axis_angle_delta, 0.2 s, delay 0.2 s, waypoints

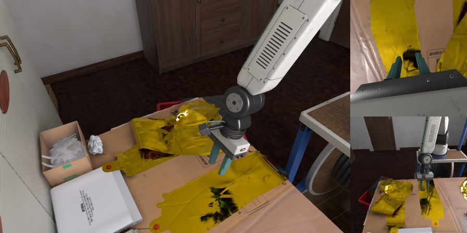R 691 -226 80, 31 2 -95, 6 -100 0, 37. Camera 975 162 688, -29 -70 -65, -90 44 -7

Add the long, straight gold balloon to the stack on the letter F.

position: -0.5 1.3 -1.9; rotation: 0.86 -0.30 -0.41 0.1
